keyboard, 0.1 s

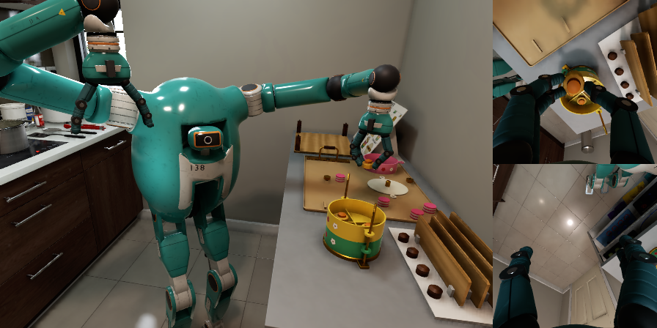R -284 162 646, 0 100 0, 83 0 55, 126, tips 0 -75 146, 12 74 147, -12 74 147. L 362 301 817, -1 100 0, 71 1 -70, 25, tips 0 21 145, 12 -23 146, -12 -20 146. Base. Camera 519, 1 36 93, 100 -3 0

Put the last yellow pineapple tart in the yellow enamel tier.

L> a6 f8 s18 q2 x15
